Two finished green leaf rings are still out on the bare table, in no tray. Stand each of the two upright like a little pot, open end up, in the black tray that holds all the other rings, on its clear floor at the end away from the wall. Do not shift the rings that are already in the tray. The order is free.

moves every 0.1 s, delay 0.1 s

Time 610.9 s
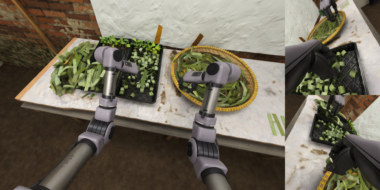C561 R560638336500600500419500559023t515526624i522564625m505565625r488542559l473539554e558625257 L486639350500600500403500476023t515473624i522435625m505435625r488459559l472461554e458625276 E511560

B496532502
B497529502
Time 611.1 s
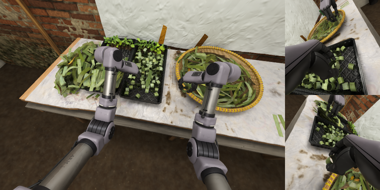C561 R560638336500600500419500559023t515526624i522564625m505565625r488542559l473539554e558625257 L486639350500600500403500476023t515473624i522435625m505435625r488459559l472461554e458625276 E511560

B498524501
B498521501
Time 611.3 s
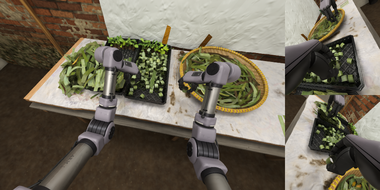C561 R560638336500600500419500559023t514527624i522564625m505566625r488542559l473539554e558625257 L486639350500600500403500476023t515473624i522435625m505435625r488459559l472461554e458625276 E511560

B498516501
B498512500
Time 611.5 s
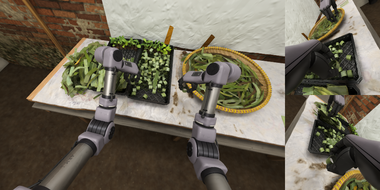C561 R560638336500600500419500559023t514527624i522564625m505566625r488542559l473539554e558625257 L486639350500600500403500476023t515473624i522435625m505435625r488459559l472461554e458625276 E511560

Rt502505499 B499507500
hold
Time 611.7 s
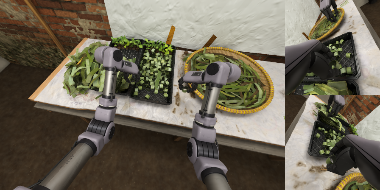C561 R560638336500600500419500559023t514527624i522564625m505566625r488542559l473539554e558625257 L486639350500600500403500476023t515473624i522435625m505435625r488459559l472461554e458625276 E511560

hold
hold
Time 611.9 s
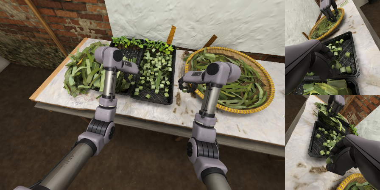C561 R560638336500600500419500559023t515527624i522564625m505566624r488542559l473539554e558625257 L486639350500600500403500476023t515473624i522435625m505435625r488459559l472461554e458625276 E511560

hold
hold
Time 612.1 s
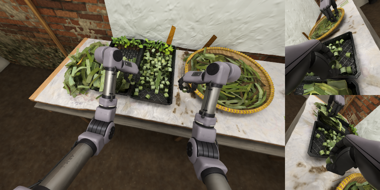C561 R560638336500600500419500559023t515527624i522564625m505566624r488542559l473539554e558625257 L486639350500600500403500476023t515473624i522435625m505435625r488459559l472461554e458625276 E511560

hold
hold
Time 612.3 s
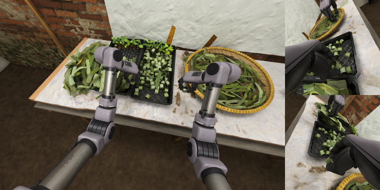C561 R560638336500600500419500559023t515527624i522564625m505566624r488542559l473539554e558625257 L486639350500600500403500476023t515473624i522435625m505435625r488459559l472461554e458625276 E511560

L511500501500504500500
L522501501500507500500
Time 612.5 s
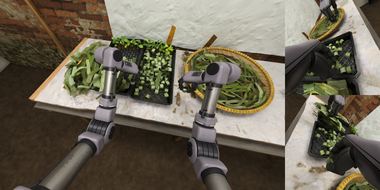C561 R560638336500600500419500559023t515527624i522564625m505566624r488542559l473539554e558625257 L486639350500600500403500476023t515473624i522435625m505435625r488459559l472461554e458625276 E511560

L532504502500510500500t502494499r500499499
L535509502500512500500
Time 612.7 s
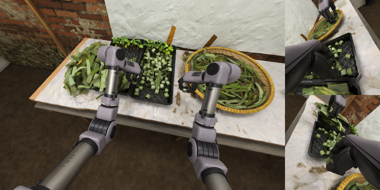C561 R560638336500600500419500559023t515527624i522564625m505566624r488542559l473539554e558625257 L491639350500600500402500481023t515473624i522435625m505435625r488459559l472461554e461623277 E511560

L533521502500514500500
L526531501501514500500
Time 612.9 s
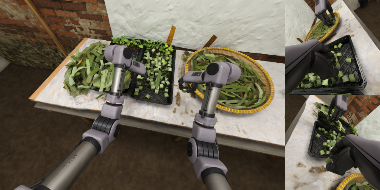C561 R560638336500600500419500559023t515527624i522564625m505566624r488542559l473539554e558625257 L498641351500600499401500490023t516473624i522435625m505435625r488458559l472461554e466620278 E511560

L517539500501514500500
L509540500501512500500
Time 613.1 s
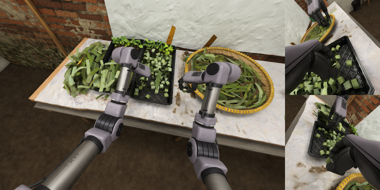C561 R560638336500600500419500559023t515527624i522564625m505566624r488542559l473539554e558625257 L504647351500600499400500500023t516473624i522435625m505435625r488458559l472461554e468618278 E511560

L503539501500507500500t499495499m500503499
L501533501
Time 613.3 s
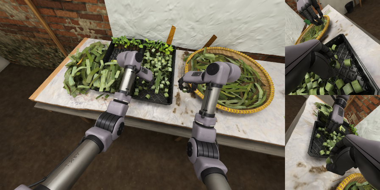C561 R560638336500600500419500559023t515527624i522564625m505566624r488542559l473539554e558625257 L506656351500600499400500510023t516473624i522435625m505435625r488458559l472461554e469616279 E511560

L500529500
Rt499505499m500498500 L500525499501500500500
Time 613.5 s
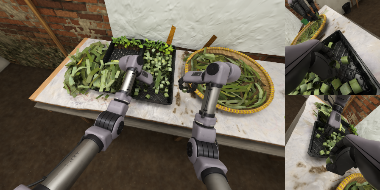C561 R560638336500600500419500559023t515527624i522564625m505566624r488542559l473539554e558625257 L506663351500600499401500512023t515473624i522435625m505435625r488458559l472461554e469616280 E511560

L500520500
L500515501
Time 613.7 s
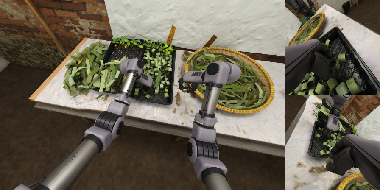C561 R560638336500600500419500559023t515527624i522564625m505566625r488542559l473539554e558625257 L506668351500600499401500512023t515473624i522435625m505435625r488458559l472461554e468616279 E511560

L500509501
L500505500
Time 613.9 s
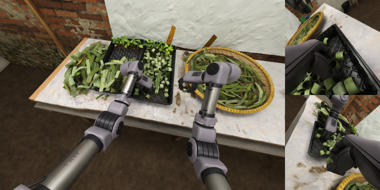C561 R560638336500600500419500559023t514527624i522564625m505566625r488542559l473539554e558625257 L506672351500600500401500512023t515473624i522435625m505435625r488458559l472461554e468616280 E511560

hold
hold
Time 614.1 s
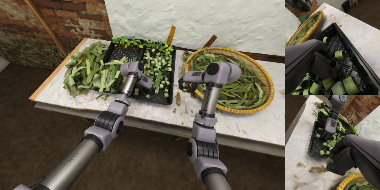C561 R560638336500600500419500559023t514527624i522564625m505566625r488542559l473539554e558625257 L506673351500600500401500512023t515473624i522435625m505435625r488458559l472461554e468616280 E511560

hold
Rt502504499i500497499m500497499 Lt501496499i500502500m500502499
